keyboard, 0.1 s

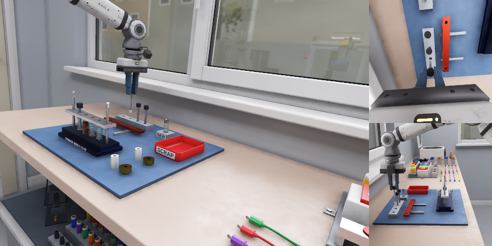R -191 143 932, 0 100 1, -62 1 -78, 17. Base. Camera 284, 3 26 97, 99 -10 0

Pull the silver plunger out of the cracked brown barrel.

> f5 x6
